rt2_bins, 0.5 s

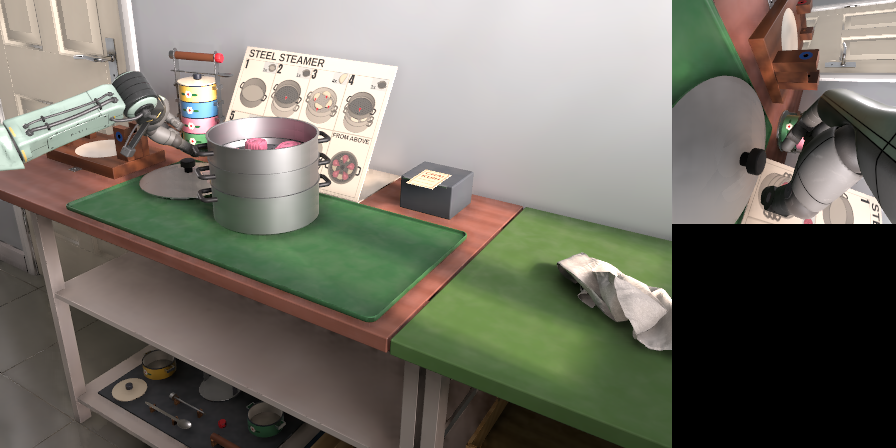R 632 -144 93, 67 -31 -67, 42 91 0, 33, tips 19 20 149, 20 92 150, 8 52 89, -14 49 80. Camera -498 -1016 558, 83 36 -43, 40 -92 1

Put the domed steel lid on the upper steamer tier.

0 128 128 104 128 128 128 183 128 129 128 128 128 128 128 128 128 128 128 128
